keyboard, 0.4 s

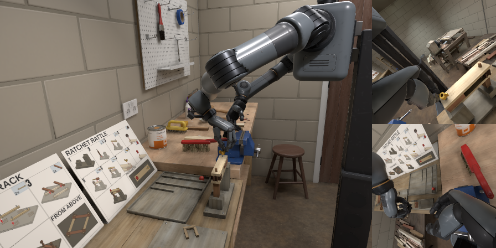R 224 329 1123, 12 29 -95, -67 73 14, 23, tips 17 27 123, 25 67 125, 6 67 124, -14 67 121. L 140 387 955, 9 99 -9, -88 12 45, 0, tips 17 -41 123, 24 -54 125, 6 -51 122, -14 -43 56. Base. Camera 538, -1 28 96, 100 5 0

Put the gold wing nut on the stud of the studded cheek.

L> f6
